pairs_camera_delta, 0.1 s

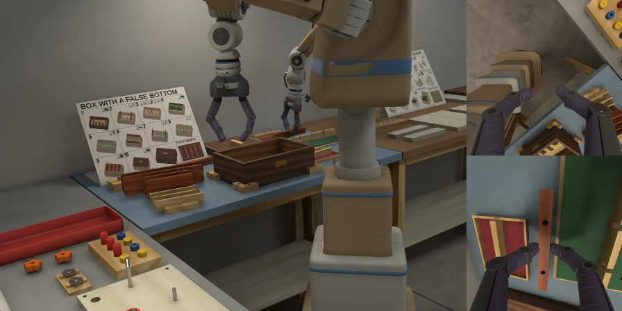R 230 -104 2216, -6 89 46, 53 42 -74, 11, tips 0 -14 145, 0 13 146. L -2 -48 1304, 6 96 27, -98 1 21, 34, tips 0 26 146, 0 -25 147. Base. Camera 1381, -7 -96 -27

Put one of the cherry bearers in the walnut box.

R: position x=-7 y=-7 z=-46 rotation rx=-0.1 ry=+9.8 rz=+1.6 grip=-11 thumb thumb_x=+0 thumb_y=+14 thumb_z=-6 index index_x=+0 index_y=-22 index_z=-11 | L: position x=+0 y=+0 z=+0 rotation rx=+0.1 ry=+0.0 rz=+0.0 grip=-1 index index_x=+0 index_y=+0 index_z=+0 | base forward=+0 left=+0 turn_left=+0.0
